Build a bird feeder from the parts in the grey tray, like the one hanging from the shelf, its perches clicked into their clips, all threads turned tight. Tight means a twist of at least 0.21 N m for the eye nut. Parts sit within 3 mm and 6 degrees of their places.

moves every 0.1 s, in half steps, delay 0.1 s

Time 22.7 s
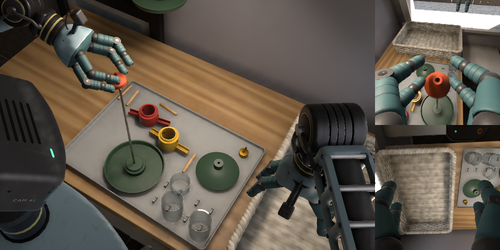C554 R547655320500600500416500553112t519434631i519566631m481566631r481434631e544609244 L466644384582547466461500408035t519526631i519475631m481474631r481526631e351646389

hold
hold
L499502498
L499504498
L499508498
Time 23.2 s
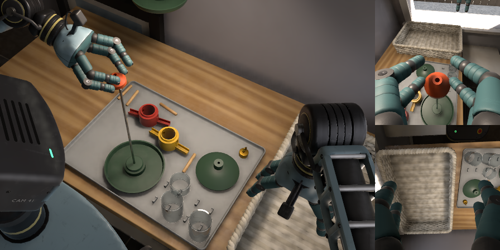C554 R547655320500600500416500554112t519434631i519566631m481566631r481434631e544609244 L466644384582547466461500408035t519526631i519475631m481474631r481526631e351646388

L499508498
L499508498
L499508498
L499510498
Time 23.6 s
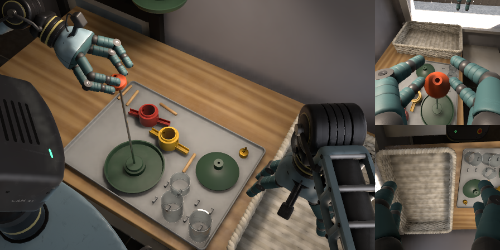C554 R547655320500600500416500554112t519434631i519566631m481566631r481434631e544609244 L466645384582547466461501408035t519526631i519475631m481474631r481526631e351646388

L499498498m500508498r500491499
hold
Lm500509498
hold
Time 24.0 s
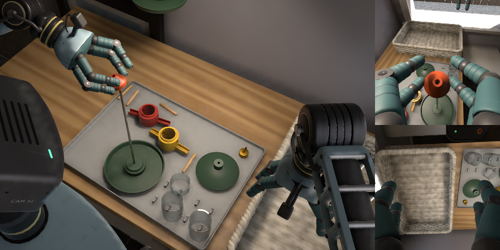C554 R547655320500600500416500553112t519434631i519566631m481566631r481434631e545609244 L466645385582547466461500408035t519526631i519475631m481473631r481526631e351646388

Lr500491498
hold
hold
hold
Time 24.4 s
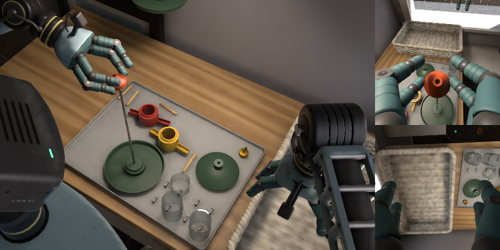C554 R547655320500600500416500553112t519434631i519566631m481566631r481434631e544609244 L466645384582547466461500408035t519526631i519475631m481474631r481526632e351646388

L499502498
L499504498m500510498r500491497
L499508498
L499508498
L499510498
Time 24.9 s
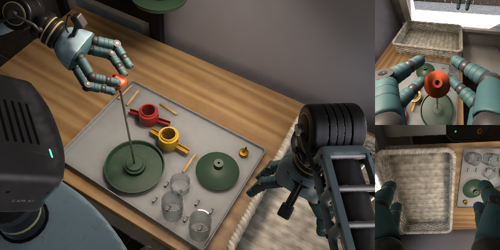C554 R547655319500600500416500554112t519434631i519566631m481566631r481434631e544609244 L466646385582547466461500408035t519526631i519475631m481474631r481526631e351646388

L499498498
hold
hold
hold
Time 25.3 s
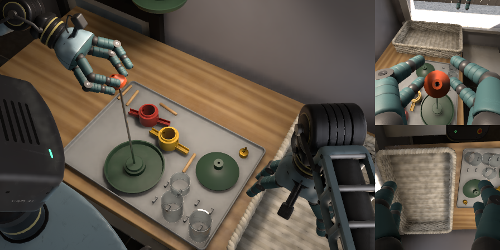C554 R547655320500600500416500553112t519434631i519566631m481566631r481434631e545609244 L466646385582547466461500408035t519526631i519475631m481474631r481526631e351646388

Lm500511498
Lr500491498
L500498497
L502498496
L504500495
L504500495
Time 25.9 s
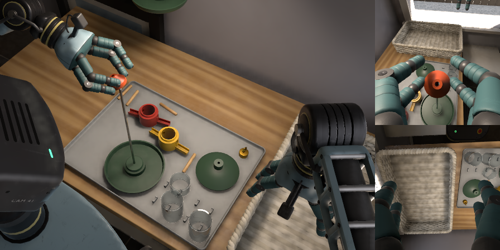C554 R547655320500600500416500553112t519434631i519566631m481566631r481434631e544609244 L466646384582547466461500408035t519526631i519475631m481474631r481526631e351646388

L504502495
hold
hold
hold
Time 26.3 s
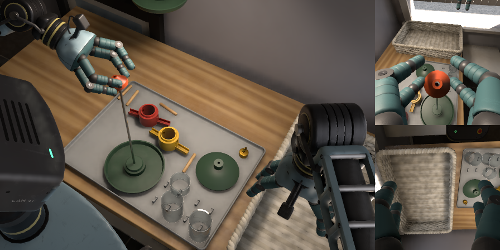C554 R547655320500600500416500554112t519434631i519566631m481566631r481434631e544609244 L467646384582547466461500408035t519526631i519475631m481474631r481526631e352646389

Lm500511497
hold
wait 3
L500500497r500490498
hold
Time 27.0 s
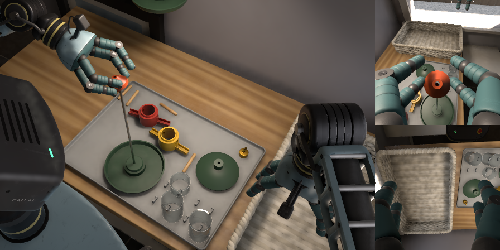C554 R547655320500600500416500554112t519434631i519566631m481566631r481434631e544609244 L467646384582547466461500408035t519526631i519475631m481474631r481526631e352646389

L502504496
L500506497
L500508497
L500508497r500489498
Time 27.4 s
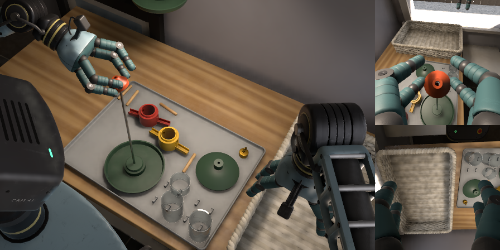C554 R547655320500600500416500553112t519434631i519566631m481566631r481434631e544609244 L467647384582547466461500408035t519526631i519475631m481474631r481526631e352646389

L500508497m500511497
L500508497
L500508497
L499508498r500489498
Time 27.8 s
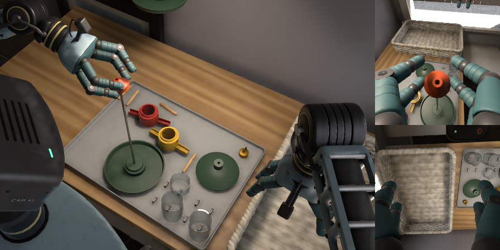C554 R547655320500600500416500554112t519434631i519566631m481566631r481434631e544609244 L467648384582547466461500408035t519526631i519475631m481474631r481526631e351647389

L499508498
L499508498
L499508498r500489498
L499508498
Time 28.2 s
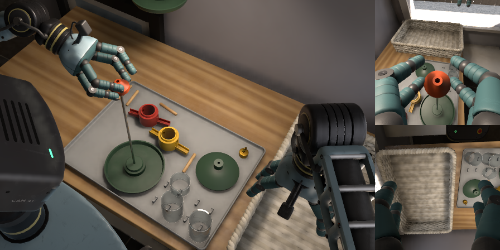C554 R547655320500600500416500554112t519434631i519566631m481566631r481434631e544609244 L468650384582547466461500408035t519526631i519475631m481474631r481526631e351647388

L499508498
hold
hold
hold
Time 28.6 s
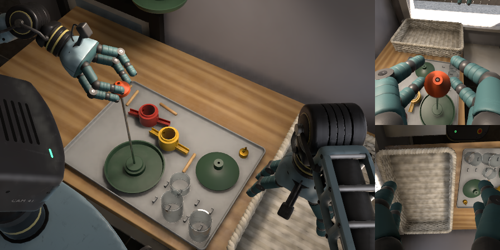C554 R547655320500600500416500554112t519434631i519566631m481566631r481434631e544609244 L468651384582547466461500408035t519526631i519475631m481474631r481526632e351647388

L498532497r500489497
L498566497
L499596498
L499608498r500489497
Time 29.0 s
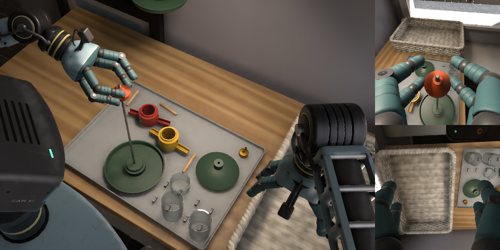C554 R547655320500600500416500554112t519434631i519566631m481566631r481434631e544609244 L468656384582547466461500408035t519526631i519475631m481474631r481526632e350648387

L499612498m500512498
L498614497
L498614497
L498616497
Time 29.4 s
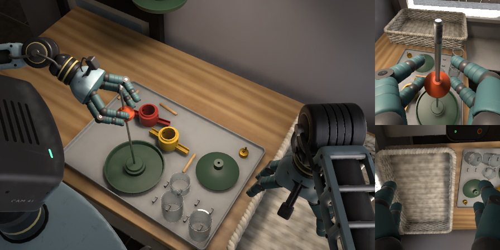C554 R547655320500600500416500553112t519434631i519566631m481566631r481434631e544609244 L468675384582546466461500408035t519526631i519475631m481474631r481526631e348651385

L497616500m500512497
L497614500
L496614498
L498614497r500488496
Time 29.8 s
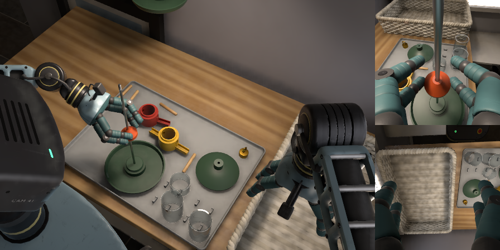C554 R547655320500600500416500554112t519434631i519566631m481566631r481434631e544609244 L468695384582546466461500408035t519526631i519475631m481474632r481526631e349655386

L496614498e521534511
L497612500
L497602500m500512496e518550501
L497586500e513560490
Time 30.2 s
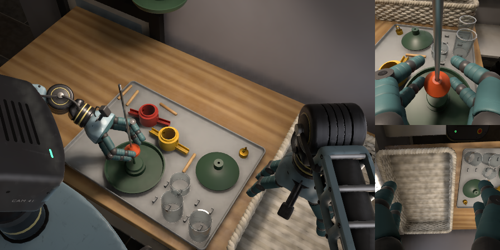C554 R547655320500600500416500554112t519434631i519566631m481566631r481434631e544609244 L468715384582546466461500408035t519526631i519475631m481474632r481526631e353662388

L497554500e503548485
L497526500r500488497
hold
hold
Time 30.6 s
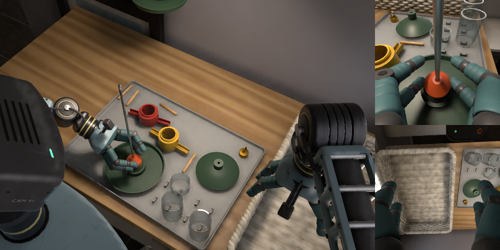C554 R547655320500600500416500554112t519434631i519566631m481566631r481434631e544609244 L468726384582546466461500408035t519526631i519475631m481474631r481526631e354670386

hold
hold
hold
L497498500
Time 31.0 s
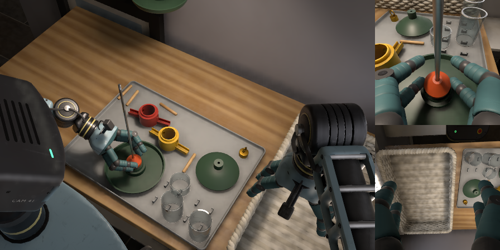C554 R547655320500600500416500554112t519434631i519566631m481566631r481434631e545609244 L467726384582547466461500408035t519526631i519475631m481474631r481526631e354670386

hold
Lr500488498
L497498500
hold
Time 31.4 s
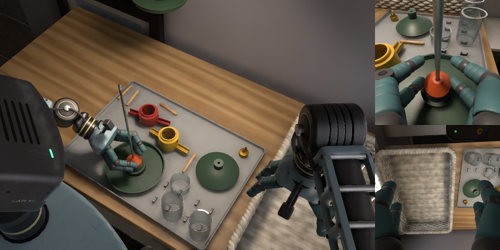C554 R547655320500600500416500554112t519434631i519566631m481566631r481434631e544609244 L467726384582547466461500408035t519526631i519475631m481474631r481526631e354670386

Lm500512497
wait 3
L497500500
L497504500
L497508500r500487496e502512496
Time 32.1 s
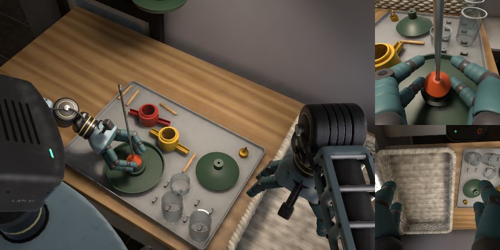C554 R547655320500600500416500554112t519434631i519566631m481566631r481434631e544609244 L467726384582547466461500408035t519526631i519475631m481474631r481526632e354670386

hold
hold
hold
hold
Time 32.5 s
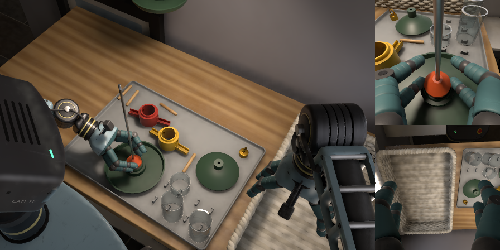C554 R547655319500600500416500554112t519434631i519566631m481566631r481434631e544609244 L467727384582547466461500408035t519526631i519475631m481474631r481526631e354672385

Lt500507500i500492500m500504498r500495497
Lm500503499r500497498
Lm500502499r500498498
Lm500501499r500499498
Lm500500499r500499499
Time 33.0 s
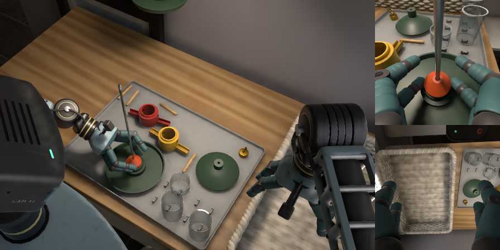C554 R547655320500600500416500554112t519434631i519566631m481566631r481434631e544609244 L467727384582547466461500408049t519532631i519468631m481473631r481527630e354672385

Lm500499500r500501500
Lm500498500
Lm500497501r500502501
Lm500496501r500503501
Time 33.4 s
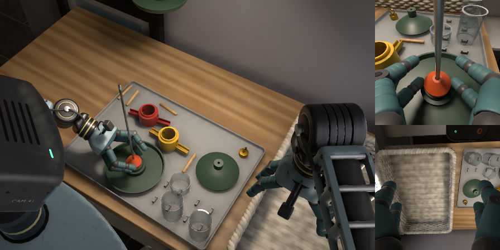C554 R547655320500600500416500553112t519434631i519566631m481566631r481434631e544609244 L467727384582547466461500408050t519533631i519467631m481472630r481528630e354672385

Lm500496500r500504501
Lm500497500
Lm500498500
hold
Lr500501500
L485486507500498500500
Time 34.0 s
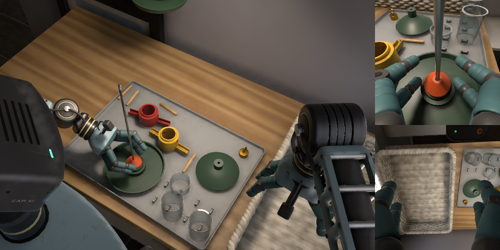C554 R547655320500600500416500553112t519434631i519566631m481566631r481434631e544609244 L467727384582547466461500408050t519533631i519467631m481468631r481532631e354672385

L457462520501496502500e464470479
L436436541502484506500e447434473
L428412560504472512500
L431400580505458516500
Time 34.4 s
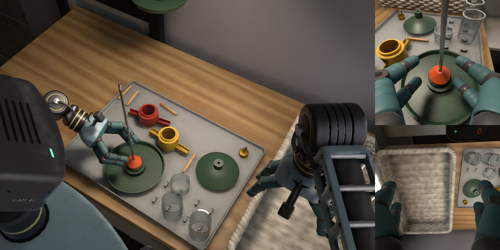C554 R547655320500600500416500553112t519434631i519566631m481566631r481434631e544609244 L460720389582549471467500406050t519533631i519467631m481467631r481533631e349666383

L437396593505450519500
L438402603501450514500
L430410609501452504500
L420418613499456496500
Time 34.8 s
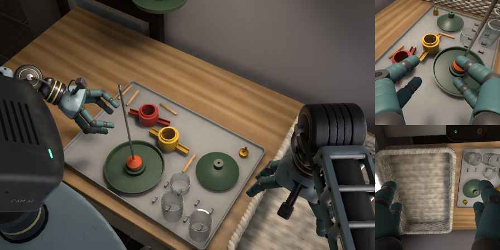C554 R547655320500600500416500554112t519434631i519566631m481566631r481434631e544609244 L449704406582558495494500400050t519533631i519467631m481467631r481533631e341645377

L418422613500462493500
L428430603501466494500
L445442580502470496500
L464460552502476499500
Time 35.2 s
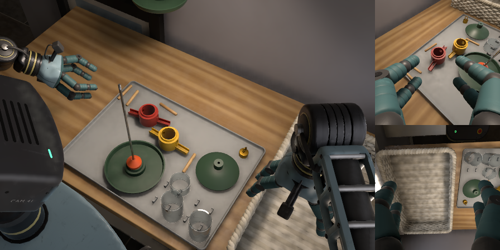C554 R547655320500600500416500554112t519434631i519566631m481566631r481434631e545609244 L436691425582555513516499401050t519533631i519467631m481467631r481533631e338634370

L482478526502486499500
hold
hold
hold
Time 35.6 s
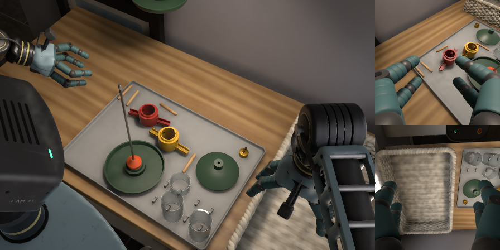C554 R547655320500600500416500554112t519434631i519566631m481566631r481434631e544609244 L432687430581555520524500403050t519533631i519467631m481467631r481533631e337632367

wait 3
L500500497
hold
hold
L502498499499498498500
L507492500494494495500
L516484505485486487500
L530472513472478476500
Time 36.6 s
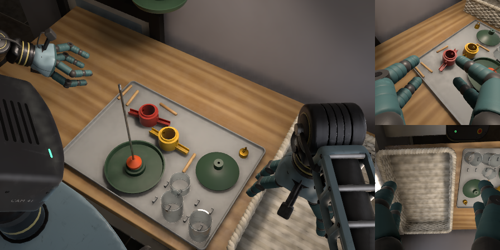C554 R547655320500600500416500554112t519434631i519566631m481566631r481434631e545609244 L433687430582554521525499403050t519533631i519467631m481467631r481533631e337632367

L543458520458466464500
L555446529442456454500
L558434536425448441500e512522529
L560426545408442429500
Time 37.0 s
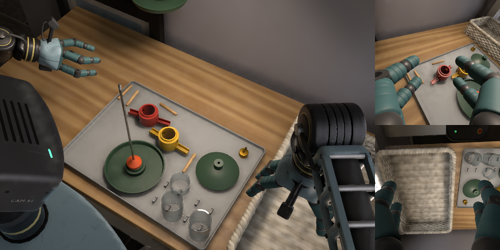C554 R547655320500600500416500554112t519434631i519566631m481566631r481434631e545609244 L440681434586544525539472413050t519533631i519467631m481467631r481533631e338634370

L556422553390436418500
L544422562374434407500
L532428569357432398500
L517438575342434389500
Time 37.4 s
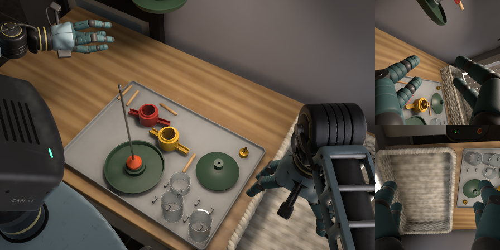C554 R547655320500600500416500554112t519434631i519566631m481566631r481434631e545609244 L449668443590522537536413465050t519533631i519467631m481467631r481533631e341640376

L501456577328434380500
Re500500500 L485478577319436371500e519574521
L472502569313438366500e518580514
L459528559309438361500e516584505
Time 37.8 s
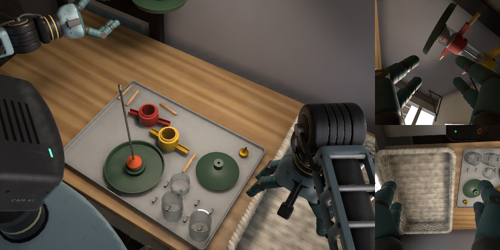C554 R547655320500600500416500553112t519434631i519566631m481566631r481434631e545609244 L451659456581509558467425558050t519533631i519467631m481467631r481533631e343650380

L453548544309440361500e516584498
L451564522310440363500e512580489
L452572504315442369500
L455572487322442379500
